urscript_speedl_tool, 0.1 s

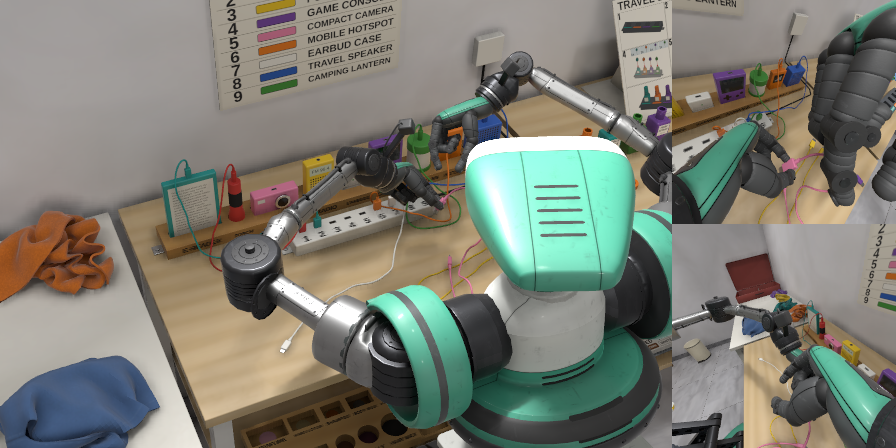R 212 1063 1333, -14 67 -73, -98 0 19, 11, tips 15 28 124, 15 65 125, 7 43 74, -10 40 66, -22 39 60. L 201 1179 1363, 75 62 -22, 1 -34 -94, 4, tips 15 -33 124, 16 -59 126, 6 -45 63, -10 -43 55, -22 -42 51. Base. Camera 1324, 0 67 74, 100 -1 0

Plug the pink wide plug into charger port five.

speedl(in_tool([-0.028, 0.039, 0.066, 0.00, 0.00, 0.00]), a=5) # right
rq_move(224) # right
set_thumb([0.000, 0.000, 0.000]) # right
set_index([0.000, 0.000, 0.000]) # right
set_middle([0.000, 0.000, 0.000]) # right
set_ring([0.000, 0.000, 0.000]) # right
set_little([0.000, 0.000, 0.000]) # right
speedl(in_tool([-0.064, 0.092, -0.054, -0.47, 0.85, -0.56]), a=5) # left
rq_move(255) # left
set_thumb([0.000, 0.000, 0.000]) # left
set_index([0.000, 0.000, 0.000]) # left
set_middle([0.000, 0.000, 0.000]) # left
set_ring([0.000, 0.000, 0.000]) # left
set_little([0.000, 0.000, 0.000]) # left
set_base([0.000, 0.000, 0.00])
